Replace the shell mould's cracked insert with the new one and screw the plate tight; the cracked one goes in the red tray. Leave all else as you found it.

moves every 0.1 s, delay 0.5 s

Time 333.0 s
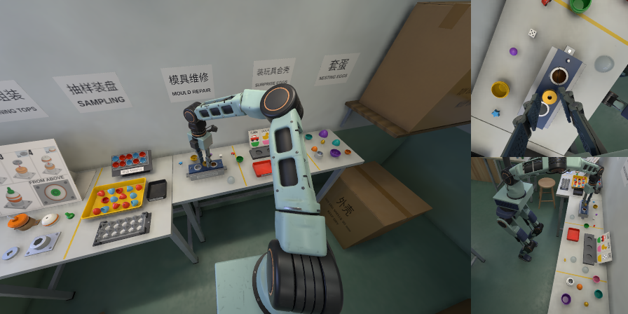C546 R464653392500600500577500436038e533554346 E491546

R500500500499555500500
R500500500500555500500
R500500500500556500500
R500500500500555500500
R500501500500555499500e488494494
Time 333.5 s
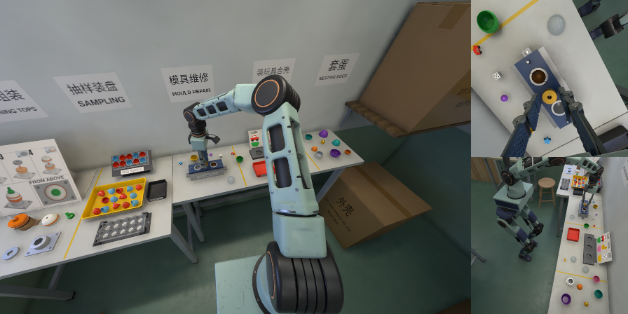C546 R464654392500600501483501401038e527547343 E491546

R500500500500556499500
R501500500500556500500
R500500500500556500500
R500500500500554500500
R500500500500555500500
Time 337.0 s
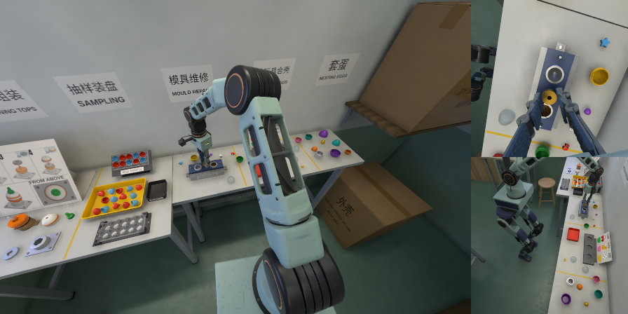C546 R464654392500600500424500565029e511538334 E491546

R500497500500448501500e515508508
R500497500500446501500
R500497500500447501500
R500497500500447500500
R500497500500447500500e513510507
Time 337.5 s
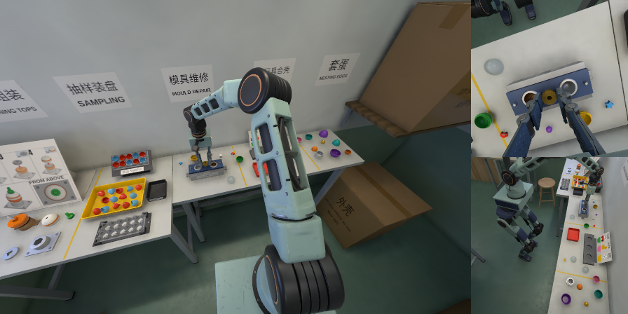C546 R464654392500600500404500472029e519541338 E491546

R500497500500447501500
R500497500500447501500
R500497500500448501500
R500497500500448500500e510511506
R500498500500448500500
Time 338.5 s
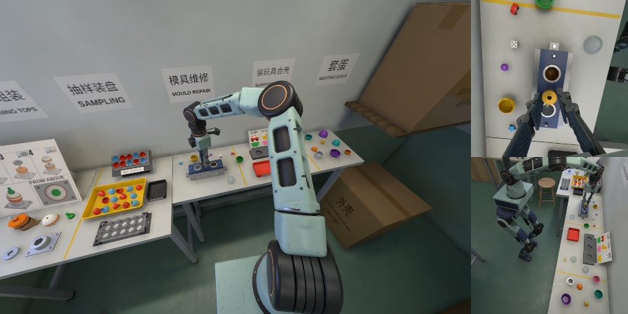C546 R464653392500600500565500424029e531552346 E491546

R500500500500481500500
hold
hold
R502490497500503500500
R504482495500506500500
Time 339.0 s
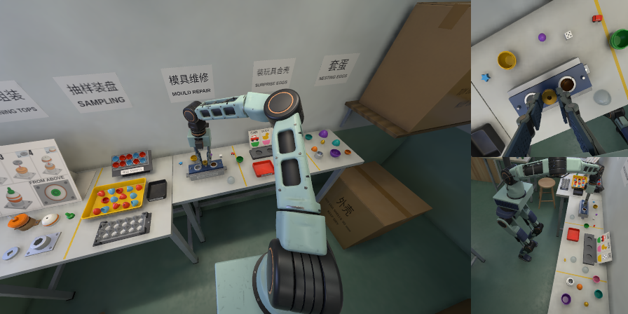C546 R464653392500600500599500512029e536558348 E491546

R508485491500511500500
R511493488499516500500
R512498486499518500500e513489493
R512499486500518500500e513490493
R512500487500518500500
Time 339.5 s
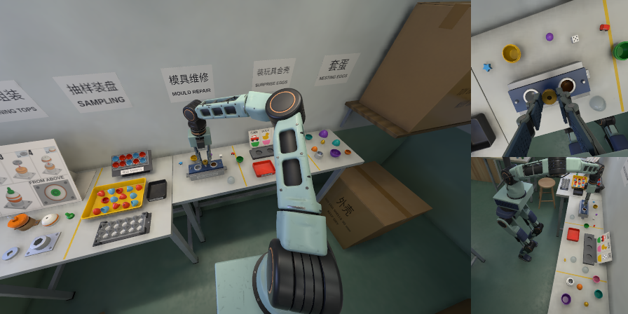C546 R465650391500600500598500518029e537557348 E491546

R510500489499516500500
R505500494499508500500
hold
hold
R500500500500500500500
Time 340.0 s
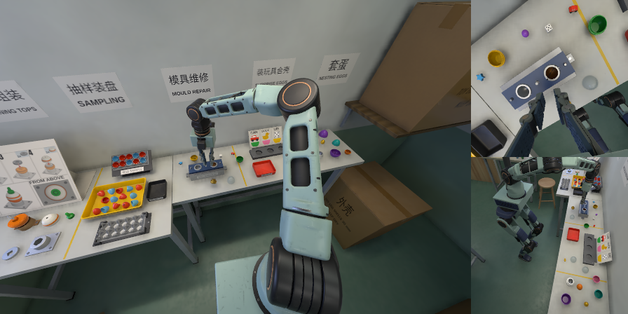C546 R470647385500600501599500488021e542550344 E491546

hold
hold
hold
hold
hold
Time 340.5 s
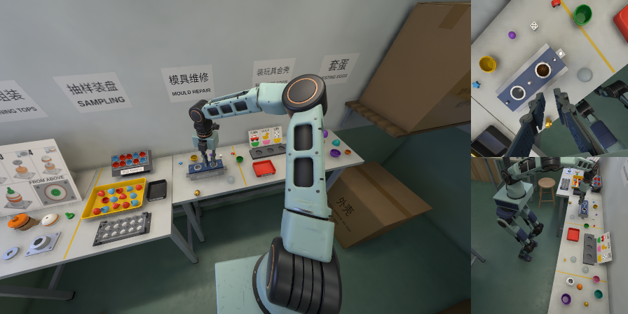C546 R472647383500600500597500477021e544547342 E491546

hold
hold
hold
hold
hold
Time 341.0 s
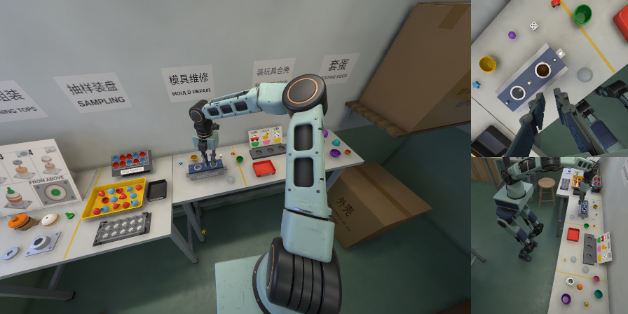C546 R472647383500600500597500477021e544547342 E491546

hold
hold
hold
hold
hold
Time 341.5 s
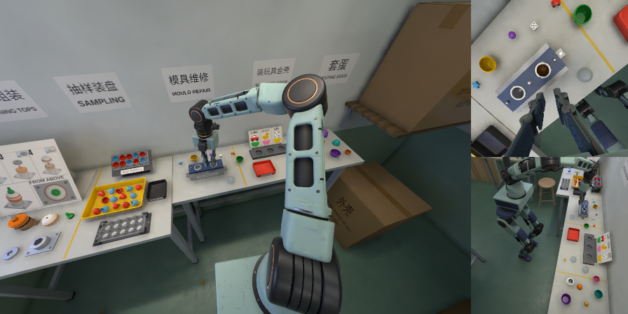C546 R472647383500600500597500477021e544547342 E491546

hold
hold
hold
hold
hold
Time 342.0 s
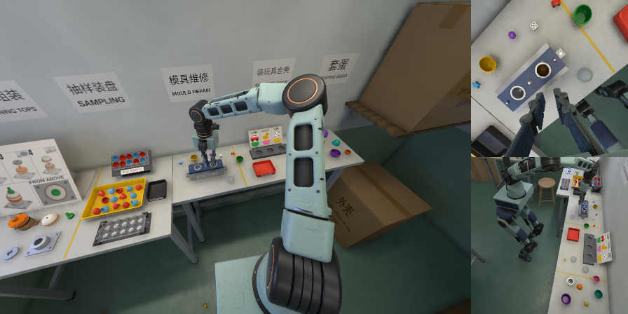C546 R472647383500600500597500477021e544547342 E491546

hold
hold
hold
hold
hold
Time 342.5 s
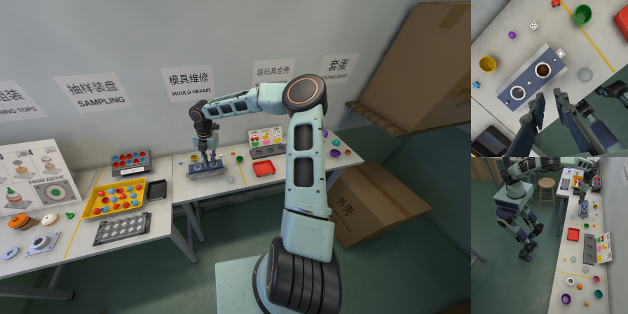C546 R472647383500600500597500477021e544547342 E491546

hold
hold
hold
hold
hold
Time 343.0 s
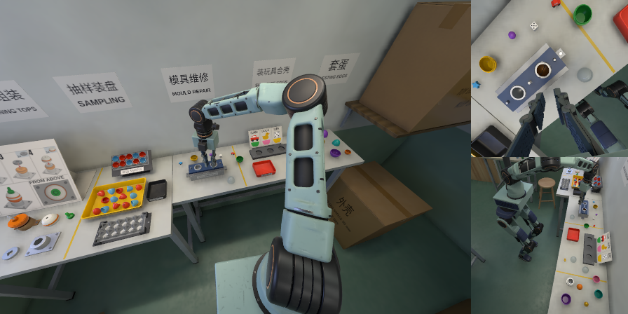C546 R472647383500600500597500477021e544547342 E491546

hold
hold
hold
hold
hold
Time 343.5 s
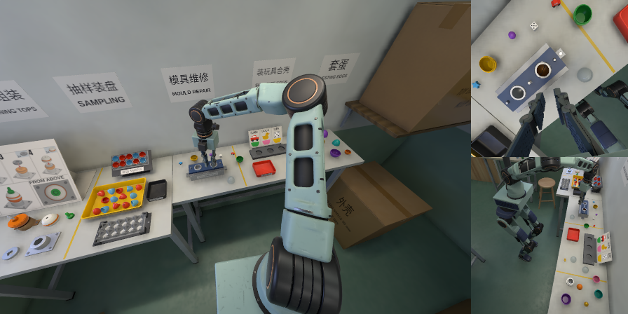C546 R472647383500600500597500477021e544547342 E491546

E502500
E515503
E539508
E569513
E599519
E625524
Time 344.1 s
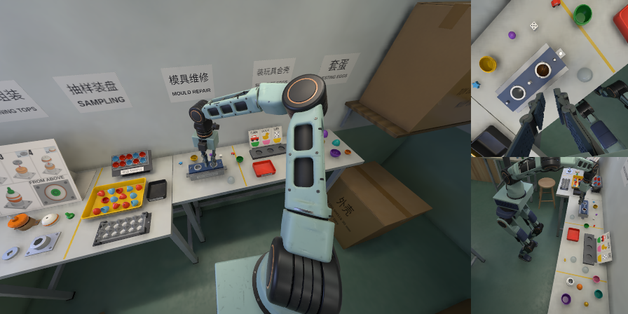C546 R472647383500600500597500477021e544547342 E491546

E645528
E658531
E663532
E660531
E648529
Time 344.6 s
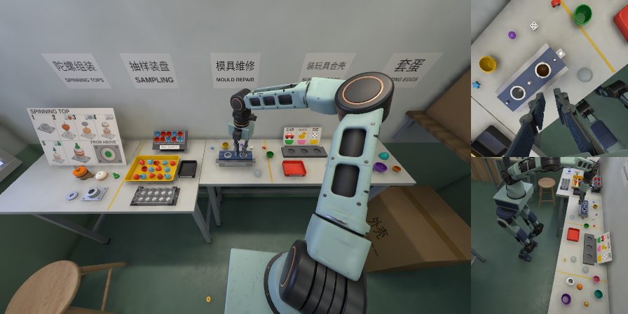C549 R520646385500600500586500449021e576546324 E509549

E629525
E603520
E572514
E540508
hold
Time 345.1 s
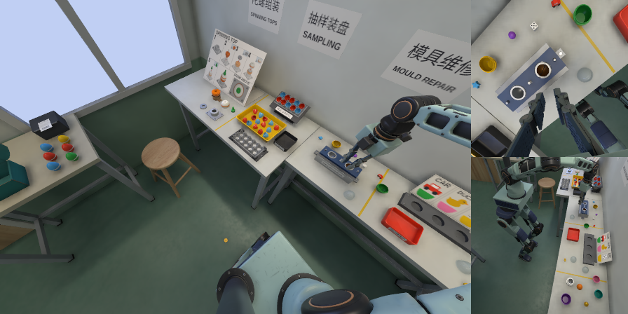C559 R628643323500600500519500402021e619543241 E558559

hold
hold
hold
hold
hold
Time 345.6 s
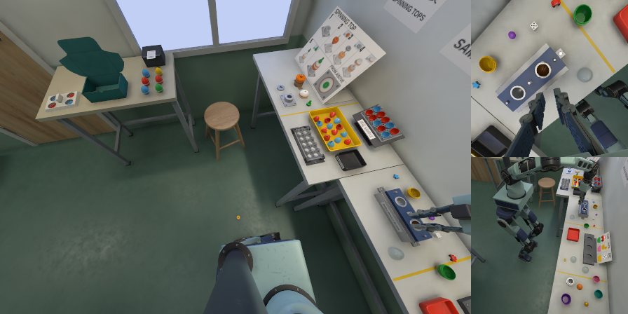C564 R654642260500600500473500404021e610542190 E584564

B499500500
B493501500
B484502500
B473503500
B462504500
B453505500
B447506500
B442506500
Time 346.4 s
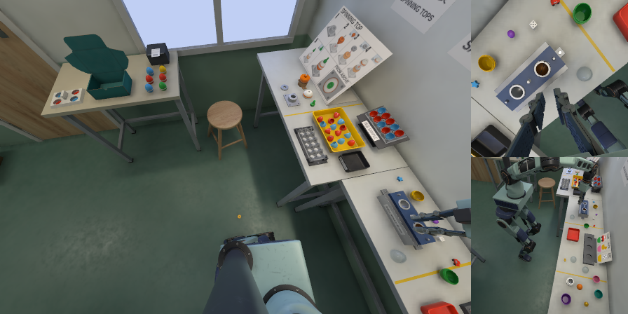C564 R654642258500600500472500404021e610542188 E585564

B437507500
B433507500
B434507500
B433507500
B437507500
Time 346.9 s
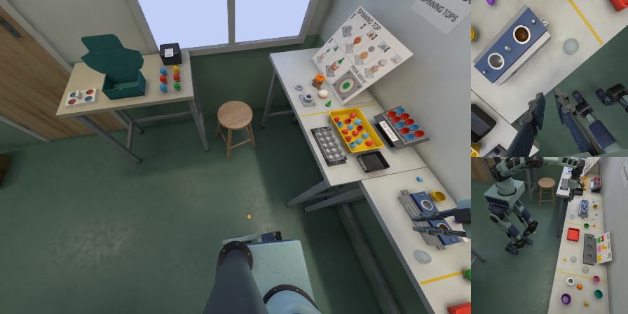C564 R654642258500600500472500404021e612542188 E585564

B440507500
B446506500
B453505500
B461504500
B470504500
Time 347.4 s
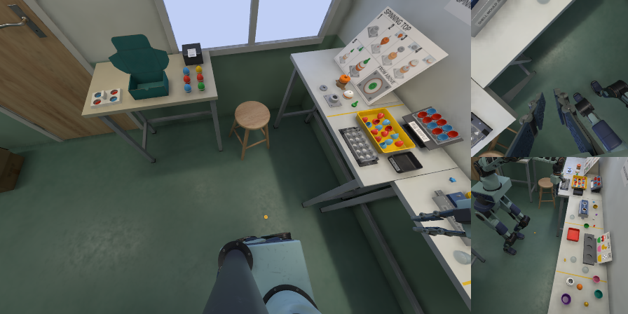C564 R654642258500600500472500404021e613542188 E585564

B481502500
B491501500
hold
hold
hold
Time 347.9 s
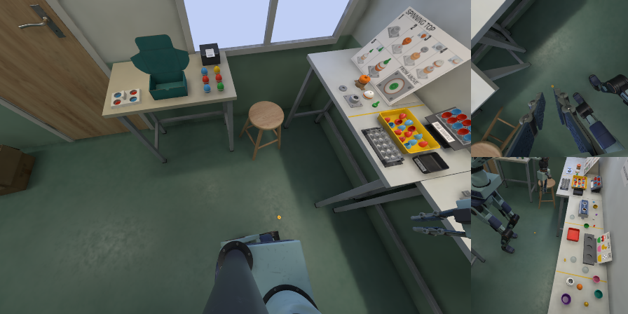C564 R654642258500600500472500404021e611542188 E585564

hold
hold
R500501500
R500504500e500504500
R500508500e500508500
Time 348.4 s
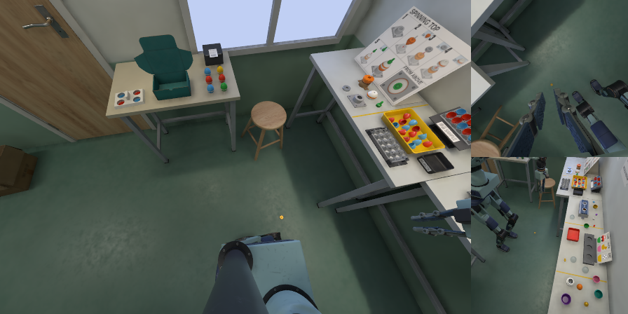C564 R654642258500600500472500404021e609542188 E585564

R500512500e500512500
R500515500e500515500
R500518500e500518500
R500521500e500520500
R500525500e501522500
R500523500e501521500
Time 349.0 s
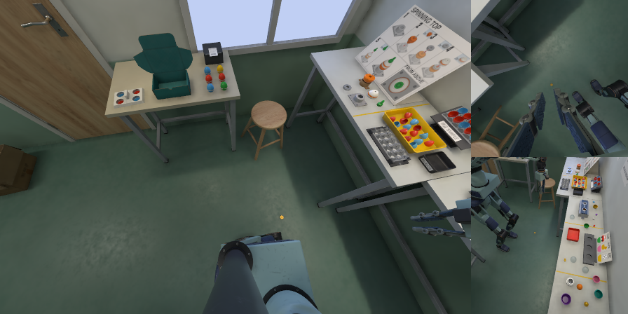C564 R654642258500600500472500404021e609542188 E585564

R500520500e500520500
R500520500e500520500
R500520500e500520500
R500519500e500520500
R500519500e500519500
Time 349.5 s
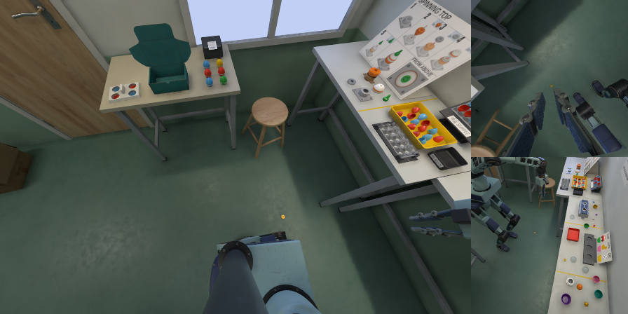C564 R654644258500600500472500404021e610542188 E585564

R500519500e500519500
R500519500e500519500
R500518500e499518500
R500520500e500520500
R500521500e500521500
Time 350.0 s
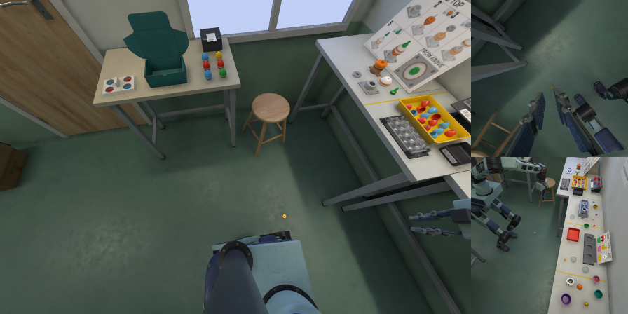C564 R654643258500600500472500404021e610542188 E585564

R500522500e500521500
R500521500e500521500
R500519500e500520500
R500519500e500520500
R500519500e500520500
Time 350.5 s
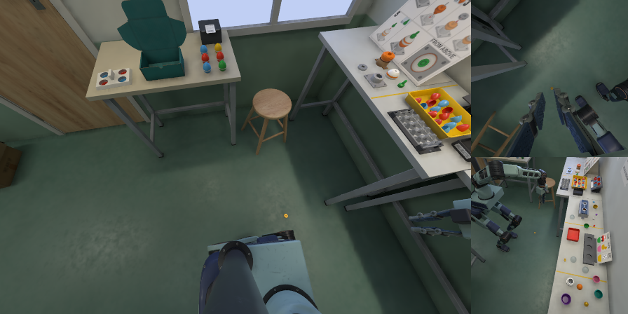C564 R654644258500600500472500404021e610542188 E585564

R500521500e500520500
R500521500e500520500
R500520500e500520500
R500518500e499519500
R500520500e499521500
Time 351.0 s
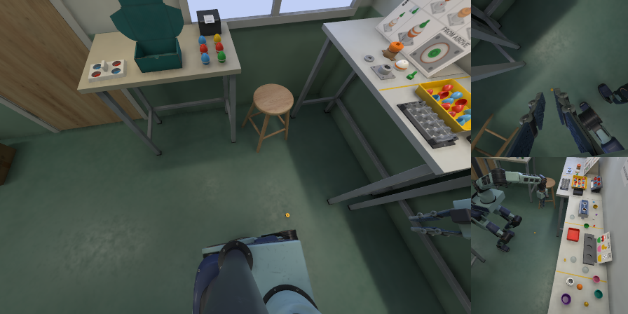C564 R654644258500600500472500404021e610542189 E585564

R500522500e500522500
R500522500e500522499
R500521500e500521499
R500521500e500521500
R500521500e500521500
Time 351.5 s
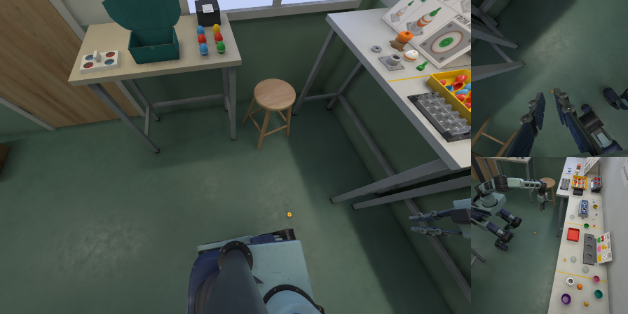C564 R654643258500600500472500404021e610542189 E585564

R500521500e500521500
R500520500e500520500
R500520500e500520500
R500520500e500520500
R500519500e499520500
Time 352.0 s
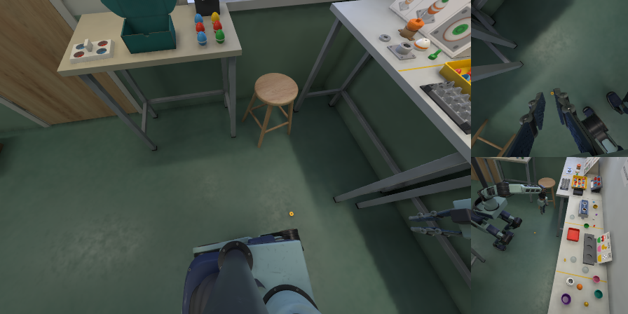C564 R654644258500600500472500404021e610542188 E585564

R500516500e498519499
R500512500e499516499
R500508500e500510499
R500505500e500504500
hold
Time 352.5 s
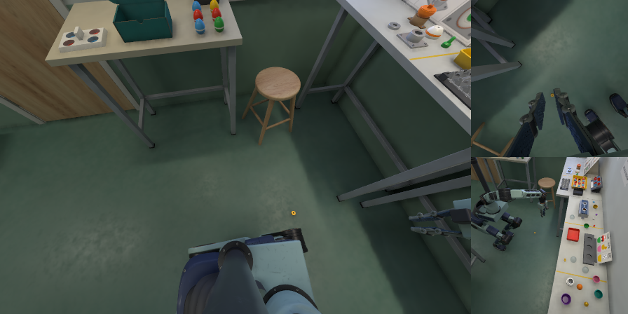C564 R654644258500600500472500404021e610542189 E585564

hold
hold
R496507502500499500523
R490515505500498500524
R482526508500497500500
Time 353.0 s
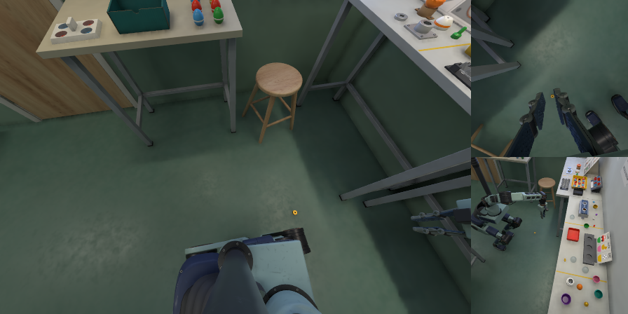C564 R654642258500600500472500404021e609542188 E585564

R476535510500496500516
R473541512500495500500
R471542514500494500500e510516511
R471541513500495500500e510518513
R471542512500495500503e510518516
R471543513501494500500
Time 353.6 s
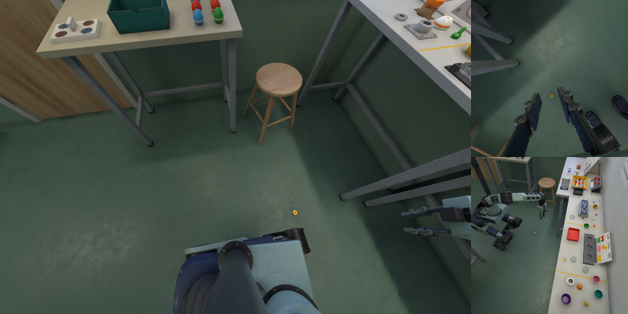C564 R650648260500600500474500403043e610543190 E585564

R471543514501494500500
R471541513500495500500
R470542513500495500500e508524525
R472542513500495500500e507526525
R472542513500495500503e506529526
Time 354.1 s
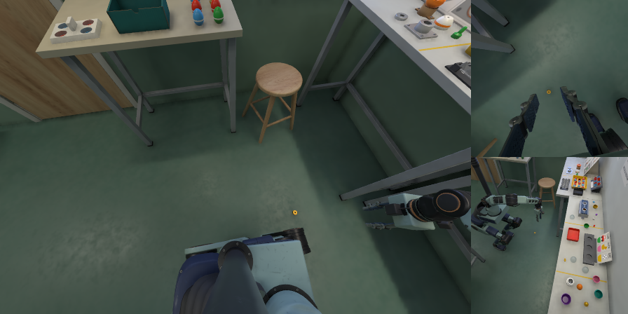C564 R635671267500600499484499401049e615551197 E585564

R473543512500495500500
R476545510501495500504
R479547509501496500500
R481548508500497500500e499539523
R484549507500497500500
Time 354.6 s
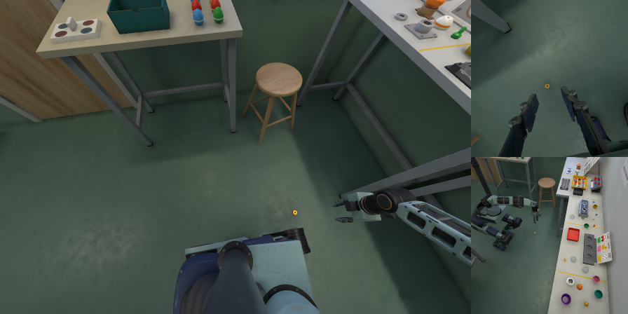C564 R619694274500600500494500400049e620564211 E585564

R487551506e495542518
R491551505501498500500e494542512
R493551503e492543510
R496551502e489543510
R499549501e487542510
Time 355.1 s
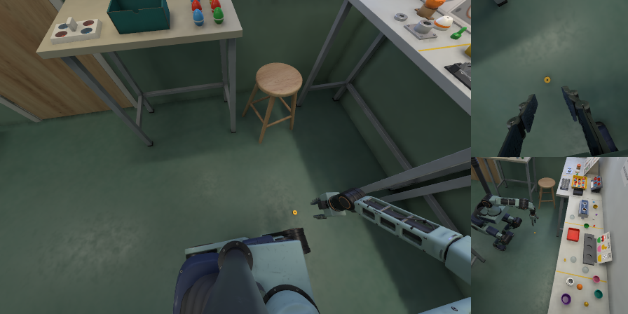C564 R606720280500600499502499400053e621583225 E585564

R500541500e488534506
R500529500e491524503
R501518500e494515502
R501510500e497508501
Re499503500
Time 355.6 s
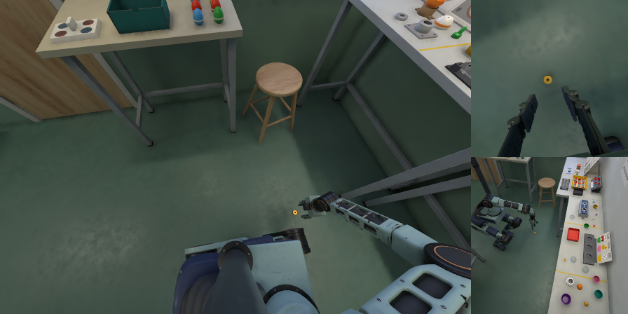C564 R601748282499600499505500400053e617607233 E585564

hold
hold
hold
R501509501500500499497
R502519502500500499493e490515510
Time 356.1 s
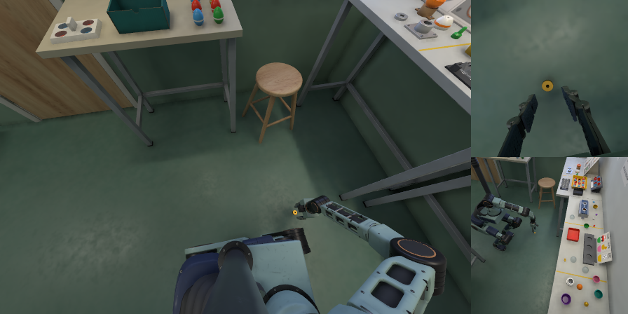C564 R601762282499600500505500400053e612619235 E585564

R501526502e487518512
R503527502e485517515
R502523500e487516511
R502516501e489511509
R500511500e492506509
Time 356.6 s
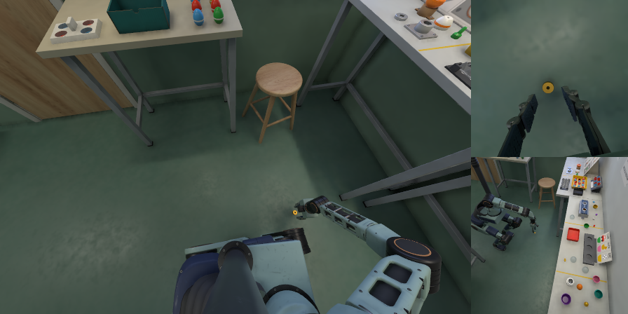C564 R602765282500600500505500400052e611620235 E585564

R500506500e495502507
R500503500e498501504
Re499500502
hold
R501499500500500500472
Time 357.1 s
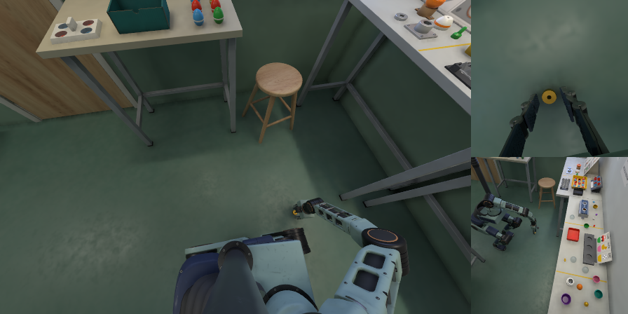C564 R603777283500600500506500400046e604629241 E585564

hold
R500500500
hold
hold
hold
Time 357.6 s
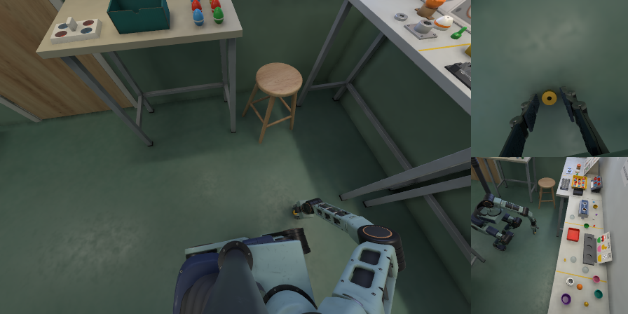C564 R603778283501600500506500400046e603629244 E585564

hold
hold
R500490500
R500478500
R501464500
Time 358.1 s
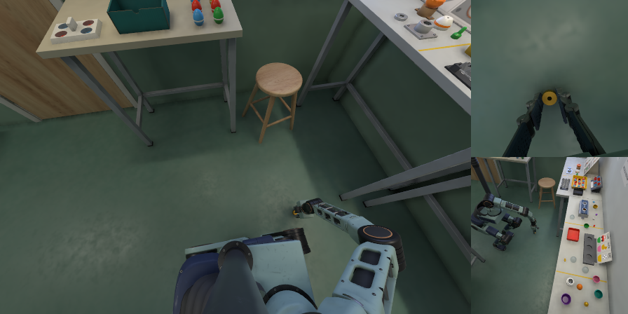C564 R603778283501600500506500400029e603629243 E585564

R500454500e519456500
R500448500e518452498
R499448500e515453495
R500447500
R501448499
R502448499499501501500
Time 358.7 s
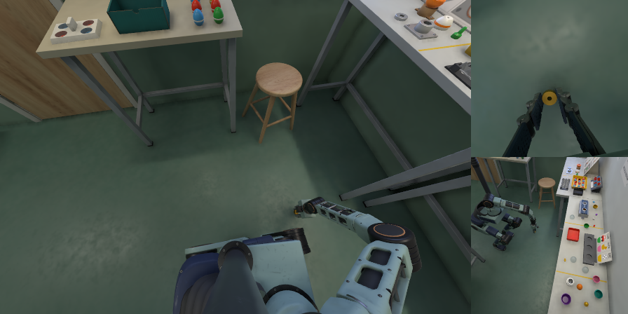C564 R603769283501600501506501400029e607620245 E585564

R504447497499502501500e506454487
R506447495500504500500e505455482
R509449493500506500500e504457477
R511451491499508501500
R514450489499509501500
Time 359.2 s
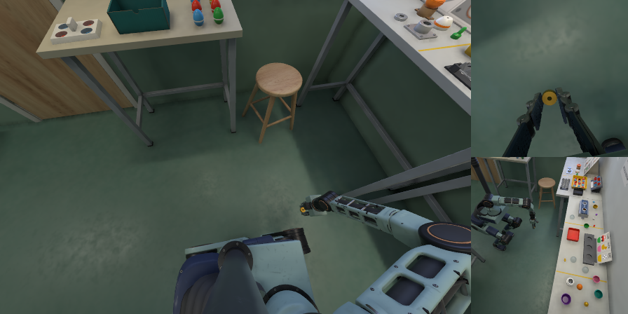C564 R603741283501600501505501400029e615594243 E585564

R517452487500511501500
R519454485500513501500
R521456483499515500500
R524456482499516500500e493470467
R524457482500516501500
